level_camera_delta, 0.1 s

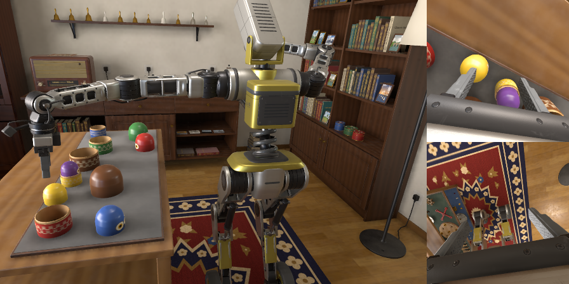R 263 267 1513, 0 100 0, 98 0 19, 110. L -512 419 806, -7 100 -4, -46 0 89, 79. Camera 519, 1 36 93, 100 -3 0

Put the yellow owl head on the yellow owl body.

R500500500 L521502470499512505500
